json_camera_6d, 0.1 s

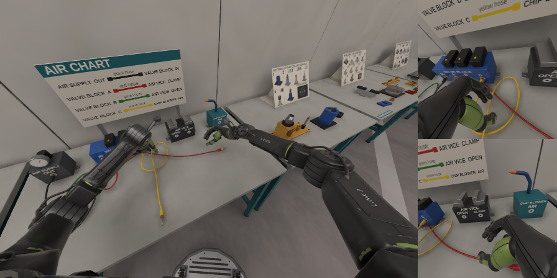R -7 8 738, -69 60 40, -20 -69 70, 28, tips 15 25 124, 24 68 125, 6 68 125, -10 40 66, -22 39 60. L -280 53 697, 24 55 80, 85 28 -45, 27, tips 15 -26 124, 24 -68 125, 6 -68 125, -10 -40 66, -21 -39 60. Base. Camera 628, 0 -71 -70
{"right": {"position": [-0.007, 0.008, 0.738], "rotation": [-0.693, -0.402, -0.599, -0.203, -0.688, 0.697], "gripper": 0.028, "thumb": [0.015, 0.025, 0.124], "index": [0.024, 0.068, 0.125], "middle": [0.006, 0.068, 0.125], "ring": [-0.010, 0.040, 0.066], "little": [-0.022, 0.039, 0.060]}, "left": {"position": [-0.280, 0.053, 0.697], "rotation": [0.474, -0.785, 0.399, 0.848, 0.284, -0.447], "gripper": 0.027, "thumb": [0.015, -0.026, 0.124], "index": [0.024, -0.068, 0.125], "middle": [0.006, -0.068, 0.125], "ring": [-0.010, -0.040, 0.066], "little": [-0.021, -0.039, 0.060]}, "base": [0.000, 0.000, 0.000]}

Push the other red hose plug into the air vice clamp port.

{"right": {"position": [-0.007, 0.008, 0.738], "rotation": [-0.693, -0.403, -0.598, -0.203, -0.687, 0.698], "gripper": 0.028, "thumb": [0.015, 0.025, 0.124], "index": [0.024, 0.068, 0.125], "middle": [0.006, 0.068, 0.125], "ring": [-0.010, 0.040, 0.065], "little": [-0.021, 0.039, 0.060]}, "left": {"position": [-0.271, 0.055, 0.699], "rotation": [0.600, -0.697, 0.393, 0.773, 0.379, -0.508], "gripper": 0.027, "thumb": [0.015, -0.026, 0.124], "index": [0.023, -0.068, 0.125], "middle": [0.006, -0.068, 0.125], "ring": [-0.010, -0.040, 0.065], "little": [-0.021, -0.039, 0.060]}, "base": [0.000, 0.000, 0.000]}
